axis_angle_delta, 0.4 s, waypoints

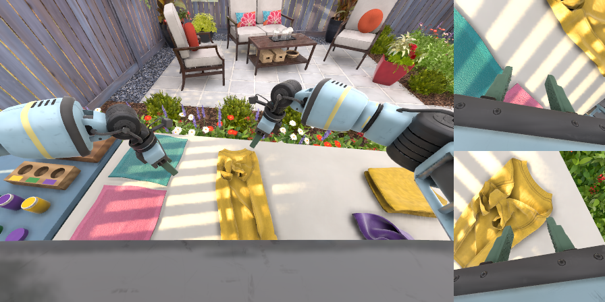R 574 -115 913, 0 29 -96, 89 -43 -13, 56. L 455 195 910, 0 -28 -96, -82 -55 16, 55. Base. Head 0 52. Camera 161 -1 1362, 62 0 -78, 0 -100 0

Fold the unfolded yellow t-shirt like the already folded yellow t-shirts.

right position: 0.5 -3.3 -1.8; rotation: 0.19 -0.23 0.95 22.3
left position: 8.7 -12.5 -1.8; rotation: -0.17 -0.31 -0.93 24.2
base: 0.0 0.0 0.0
head: 0.2 0.0
